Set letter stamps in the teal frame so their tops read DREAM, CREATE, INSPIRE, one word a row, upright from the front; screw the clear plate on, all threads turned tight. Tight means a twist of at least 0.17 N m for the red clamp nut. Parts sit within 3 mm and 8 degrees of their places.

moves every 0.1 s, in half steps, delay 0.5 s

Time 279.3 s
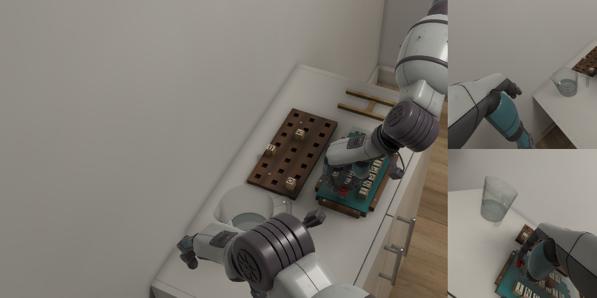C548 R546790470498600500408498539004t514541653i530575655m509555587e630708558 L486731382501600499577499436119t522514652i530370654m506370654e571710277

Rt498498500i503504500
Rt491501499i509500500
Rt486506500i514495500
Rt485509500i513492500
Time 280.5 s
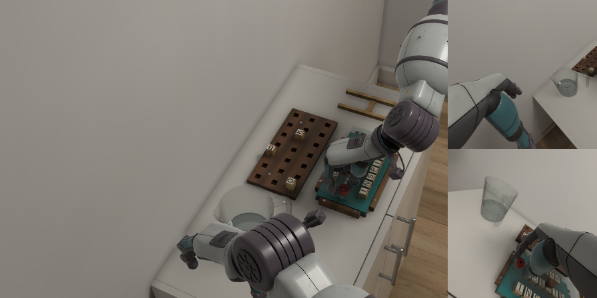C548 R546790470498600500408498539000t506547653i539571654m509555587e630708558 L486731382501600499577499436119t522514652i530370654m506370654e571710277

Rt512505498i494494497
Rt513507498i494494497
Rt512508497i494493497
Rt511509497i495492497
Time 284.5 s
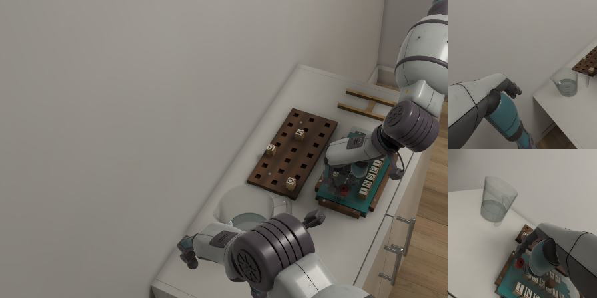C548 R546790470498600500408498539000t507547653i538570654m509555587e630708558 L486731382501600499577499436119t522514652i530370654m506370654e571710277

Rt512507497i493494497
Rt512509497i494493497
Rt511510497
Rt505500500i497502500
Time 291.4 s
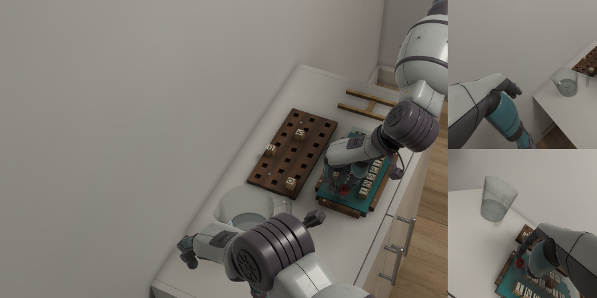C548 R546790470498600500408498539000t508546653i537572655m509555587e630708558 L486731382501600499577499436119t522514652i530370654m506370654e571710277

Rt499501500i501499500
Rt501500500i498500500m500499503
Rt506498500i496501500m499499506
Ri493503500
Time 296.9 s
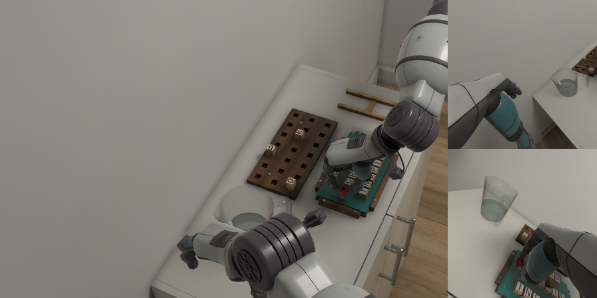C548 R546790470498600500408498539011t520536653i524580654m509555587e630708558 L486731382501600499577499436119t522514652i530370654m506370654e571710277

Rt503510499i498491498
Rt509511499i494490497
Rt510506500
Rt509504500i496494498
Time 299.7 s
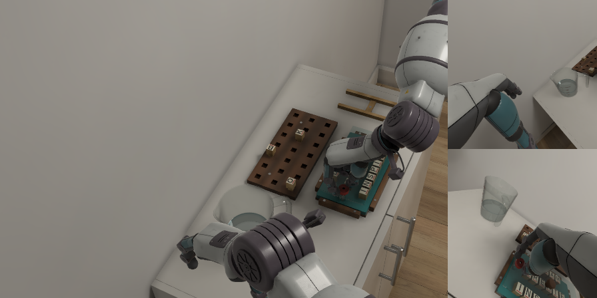C548 R546790470498600500408498539000t506547653i538571655m509555587e630708558 L486731382501600499577499436119t522514652i530370654m506370654e571710277

Rt512507498i494493497
Rt512508498i495492497
Ri497492497
Rt505497500i497502500
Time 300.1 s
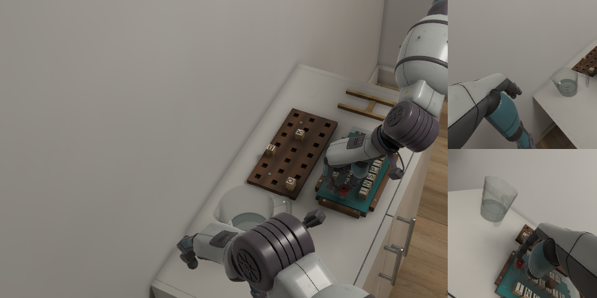C548 R546790470498600500408498539001t510544653i533574655m509555587e630708558 L486731382501600499577499436119t522514652i530370654m506370654e571710277

Rt504495500i499505500
Rt502495500i501505500
Rt496498500i506503500
Rt488502500i511498500
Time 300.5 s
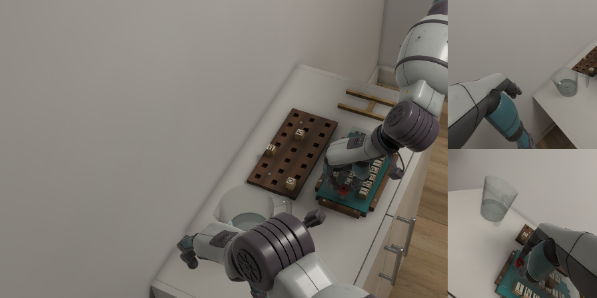C548 R546790470498600500408498539006t516539653i525577654m509555587e630708558 L486731382501600499577499436119t522514652i530370654m506370654e571710277

Rt485507500i514493500
Rt487509500i511491500
Rt496509499i504492499
Rt504510499i497491498
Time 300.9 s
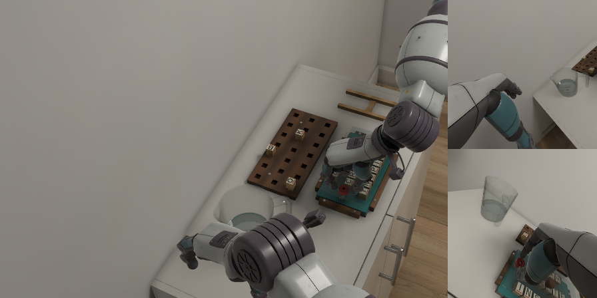C548 R546790470498600500408498539013t520534653i525581654m509555588e630708558 L486731382501600499577499436119t522514652i530370654m506370654e571710277

Rt509511499i494490497
Rt509505500i495493498
Rt509504500
Rt509504500i495494498
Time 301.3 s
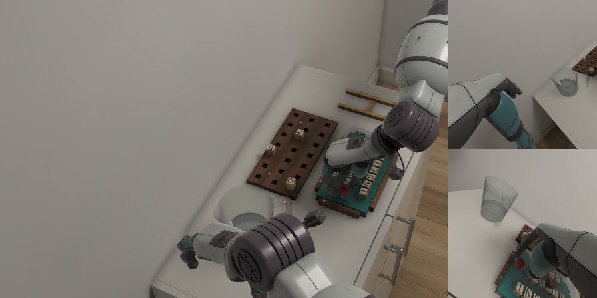C548 R546790470498600500408498539003t503541654i540574655m509555588e629708558 L486731382501600499577499436119t522514652i530370654m506370654e571710277

Rt510504499i495494498
Rt511505498i494494497
Rt512505498i494494497
Rt512507498i494493497
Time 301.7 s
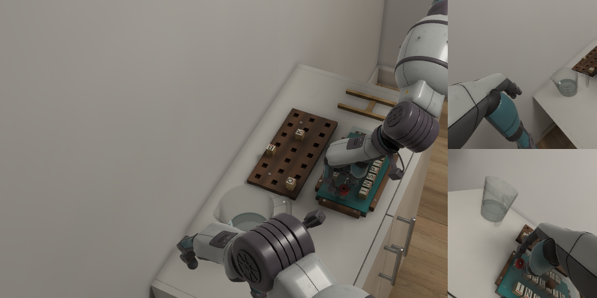C548 R546790470498600500408498539000t507547653i537571654m509555588e629708558 L486731382501600499577499436119t522514652i530370654m506370654e571710277

Rt511508497i494493497
Rt511509497
Rt506499500i497502500
Rt504497500i499505500
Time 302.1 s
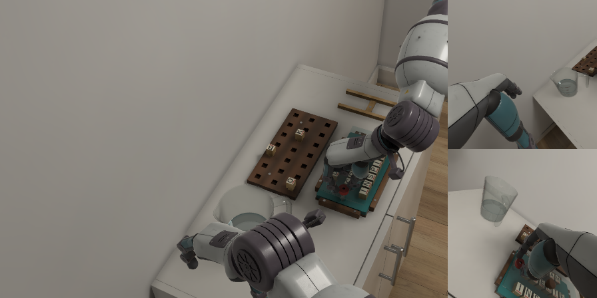C548 R546790470498600500408498539002t511542653i532574655m509555588e630708558 L486731382501600499577499436119t522514652i530370654m506370654e571710277

Rt502496500i499506500
Rt498497500i503504500
Rt491501500i509500500
Rt486506500i514494500
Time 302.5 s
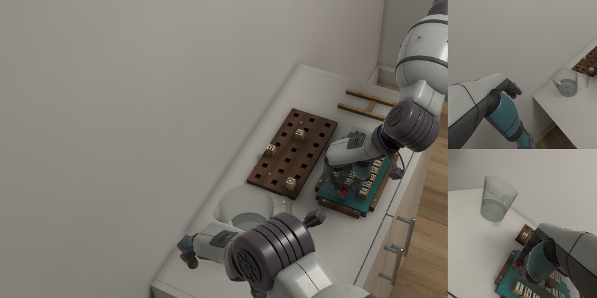C548 R546790471498600500408498539007t518538653i524576654m509555588e630708558 L486731382501600499577499436119t522514652i530370654m506370654e571710277

Rt485509500i513491500
Rt492509500i507492500
Rt501510499i500492499
Rt508511499i495490498
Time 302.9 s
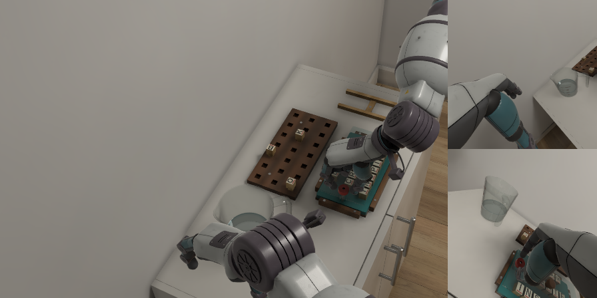C548 R546790470498600500408498539014t518534653i526582654m509555588e629708558 L486731382501600499577499436119t522514652i530370654m506370654e571710277

Rt509510499i494490497
Rt509504500i495494498
Rt510504500
Rt510503499i495495497
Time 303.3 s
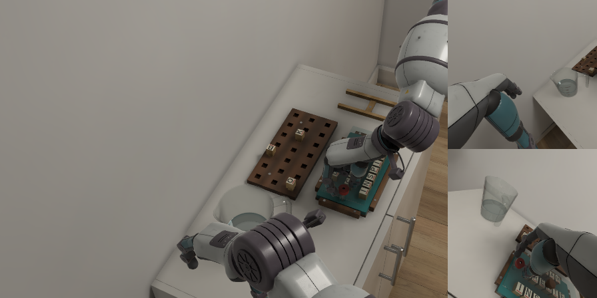C548 R546790470498600500408498539001t503543654i540573654m509555588e629708558 L486731382501600499577499436119t522514652i530370654m506370654e571710277

Rt511504498i494495497
Rt512505498i494494497
Rt512506498i494494497
Rt512507498i494493497
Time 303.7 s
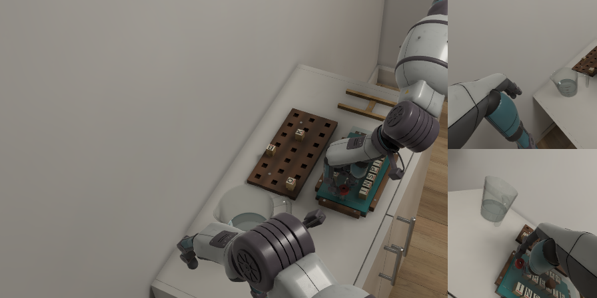C548 R546790470498600500408498539000t507546654i537571655m509555588e629708558 L486731382501600499577499436119t522514652i530370654m506370654e571710277

Rt512508498
Ri498492498
Rt505497500i498504500
Rt504494500i499507500
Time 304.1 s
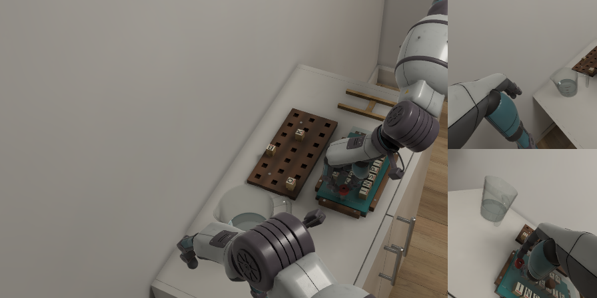C548 R546790471498600500408498539003t512542653i531574654m509555588e630708558 L486731382501600499577499436119t522514652i530370654m506370654e571710277

Rt502495500i501506500
Rt496498500i507502500
Rt488504500i512497500
Rt485508500i514492500
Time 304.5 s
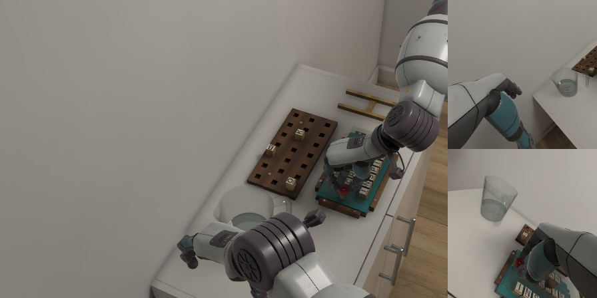C548 R546790471498600500408498539006t517539653i524576654m509555587e630708558 L486731382501600499577499436119t522514652i530370654m506370654e571710277

Rt489509500i510491500
Rt498509500i503492500
Rt506510499i497491498
Rt509511499i493490497
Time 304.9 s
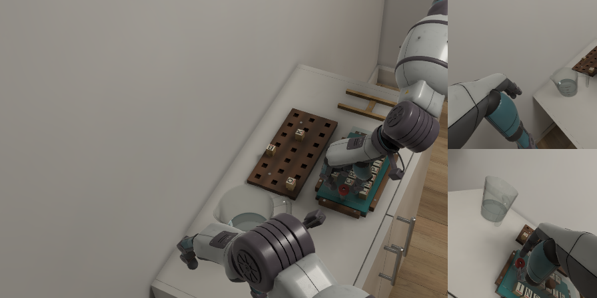C548 R546790470498600500408498539013t516534653i529581654m509555588e629708558 L486731382501600499577499436119t522514652i530370654m506370654e571710277

Rt509505500i495493498
Rt509504500i496494498
Rt510504500i496494498
Rt511504499i495494497
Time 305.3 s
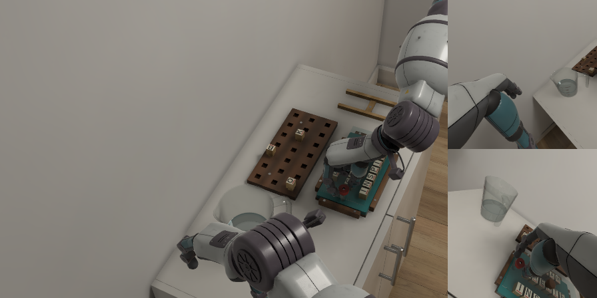C548 R546790470498600500408498539000t504545654i540571654m509555588e629708558 L486731382501600499577499436119t522514652i530370654m506370654e571710277

Rt512505498i494494497
Rt512505498i493494497
Rt513506498i493494497
Rt513507498i494493497
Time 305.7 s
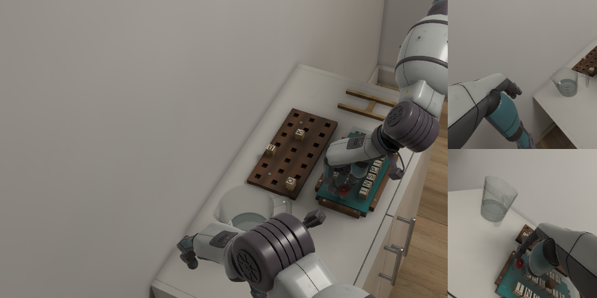C548 R546790470498600500408498539000t507546653i537571655m509555588e630708558 L486731382501600499577499436119t522514652i530370654m506370654e571710277

Rt513507498
Rt508496501i497503500
Rt508493501i499507501
Rt507493501i500507501
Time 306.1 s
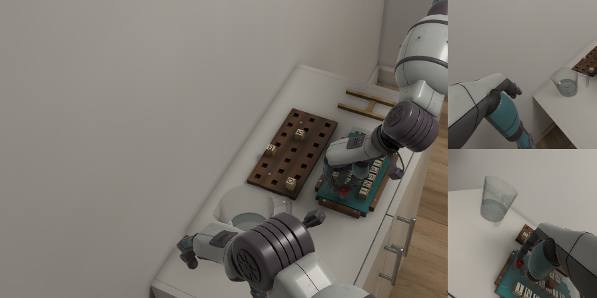C548 R546790471498600500408498539002t511542653i530574654m509555588e630708558 L486731382501600499577499436119t522514652i530370654m506370654e571710277

Rt500497500i504504500
Rt490502500i510499500
Rt485507500i514494500
Rt487509500i513492500
